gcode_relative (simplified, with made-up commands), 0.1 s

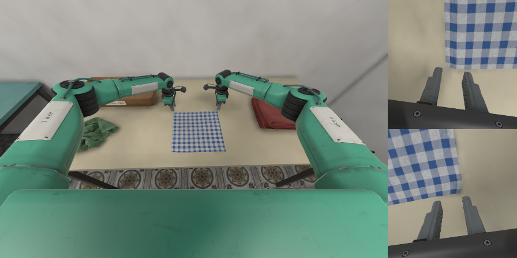R 742 -159 868, 0 -1 -100, 100 4 0, 30. L 734 136 866, 7 -8 -99, -98 15 -8, 30. Base. Head 0 55. Camera 130 0 1484, 57 0 -82, 0 -100 0

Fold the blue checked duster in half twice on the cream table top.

T1 G91 G1 X-0.3 Y-0.1 Z-1.0
T2 G91 G1 X-0.1 Y-1.5 Z-0.9 A1.1 B1.1 C2.8 S30.0
